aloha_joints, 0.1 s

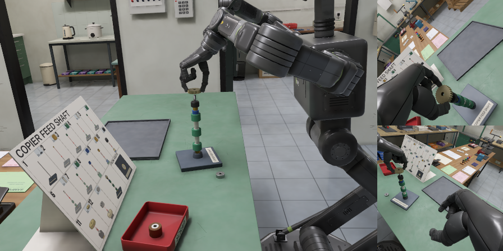R joints 138 71 -100 117 119 -67 35, 376 -194 337, -17 39 -91, 92 40 0, 26, tips 15 18 124, 15 75 125, 6 44 74, -10 40 66, -21 39 59. L joints 122 46 -93 119 81 -80 68, 452 129 262, 0 0 -100, -99 13 0, 23, tips 15 -20 124, 15 -73 125, 7 -45 63, -10 -43 56, -22 -42 51. Torso joints 252. Base. Camera 364 1199 540, 10 -93 -35, -99 -8 -6
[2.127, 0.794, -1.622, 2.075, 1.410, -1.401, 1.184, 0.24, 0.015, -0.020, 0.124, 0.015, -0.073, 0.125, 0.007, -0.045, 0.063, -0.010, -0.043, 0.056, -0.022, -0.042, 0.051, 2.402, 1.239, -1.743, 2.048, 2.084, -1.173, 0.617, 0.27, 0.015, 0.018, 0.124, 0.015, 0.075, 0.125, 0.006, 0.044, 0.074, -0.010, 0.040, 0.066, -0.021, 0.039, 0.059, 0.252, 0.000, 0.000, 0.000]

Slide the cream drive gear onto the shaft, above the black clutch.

[2.122, 0.797, -1.625, 2.079, 1.403, -1.396, 1.186, 0.09, 0.015, -0.034, 0.122, 0.017, -0.058, 0.122, 0.007, -0.045, 0.063, -0.010, -0.044, 0.055, -0.021, -0.041, 0.052, 2.402, 1.239, -1.743, 2.048, 2.084, -1.173, 0.618, 0.27, 0.016, 0.018, 0.124, 0.015, 0.075, 0.125, 0.006, 0.044, 0.074, -0.010, 0.040, 0.065, -0.021, 0.040, 0.059, 0.252, 0.000, 0.000, 0.000]
